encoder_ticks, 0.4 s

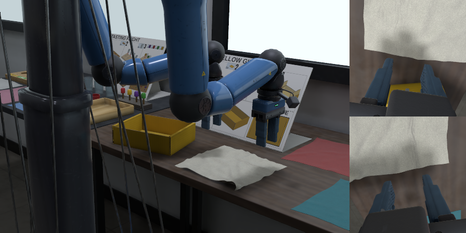R joints 4 -3 109 0 -106 -91, 417 -236 107, 1 0 -100, 100 -5 1, 44. L joints -35 11 93 0 -103 -58, 426 -26 108, 1 -1 -100, -100 5 -1, 44. Torso joints 757. Base. Camera -687 -894 553, 70 65 -29, 68 -73 1
2088,2018,3287,2048,845,1017,44,1652,2167,3111,2052,874,1385,44,757,0,0,2048

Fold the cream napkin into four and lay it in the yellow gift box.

2088,1999,3319,2049,829,1017,44,1642,2152,3142,2054,855,1396,44,757,0,0,2048
